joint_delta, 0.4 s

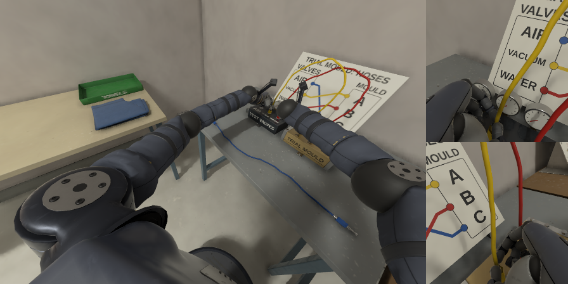R joints 87 -12 -101 36 -139 84 -25, 767 -7 106, 71 8 -70, 12 -99 0, 0, tips 18 35 107, 19 55 109, 6 43 74, -10 40 66, -22 39 60. L joints 71 22 -60 46 59 -34 59, 834 168 92, 35 -62 -70, -90 -42 -8, 0, tips 18 -37 105, 19 -52 107, 6 -45 62, -10 -43 56, -22 -42 51. Torso joints 614. Base. Camera 114 47 507, 57 40 -72, 58 -81 0

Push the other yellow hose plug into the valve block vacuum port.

R486489494473497484499501t503522486i504479484m500500497r500500497l501501498 L499494500487506504489501t504474482i506524481r500500500l500500500 B500500500
